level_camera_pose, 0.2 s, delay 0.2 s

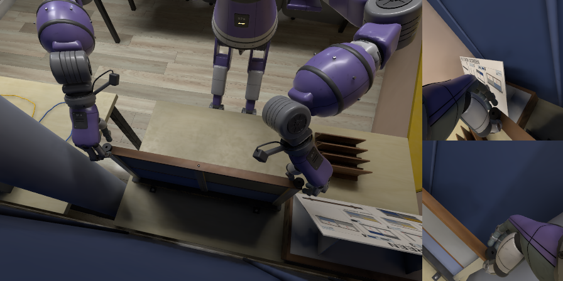R -311 589 259, -1 100 0, -3 0 -100, 28, tips 15 25 124, 24 69 125, 6 68 125, -10 40 65. L 198 589 152, 0 100 -1, -79 0 62, 28, tips 15 -26 124, 24 -68 125, 6 -69 125, -10 -41 66. Base. Camera 1657, -4 91 42, 100 4 0
R422647315499600500497500400028t500500500i500500500m500500500r500500500 L550647288500600499421500562028t500500500i500500500m500500500r500500500 B500500500

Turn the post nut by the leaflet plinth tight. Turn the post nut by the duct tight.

R422647315500600500541500409028i500499500m500499500 L549648288499600500400499504028t500499500r500500501
